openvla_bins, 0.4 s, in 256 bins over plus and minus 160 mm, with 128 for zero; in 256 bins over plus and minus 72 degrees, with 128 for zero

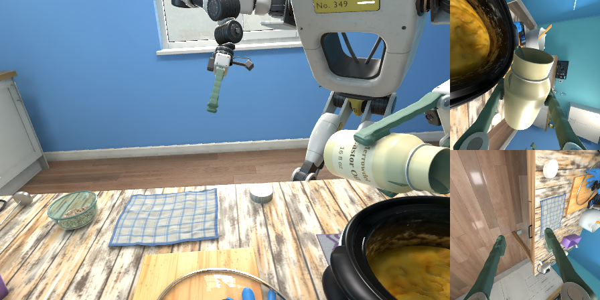R -41 -148 903, -21 98 -3, 8 -1 -100, 90. L 233 19 408, -85 53 8, -52 -79 -31, 83. Camera 1234, -5 -89 -45

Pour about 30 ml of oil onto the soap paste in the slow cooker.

128 128 128 128 128 128 186 128 129 129 133 128 130 151
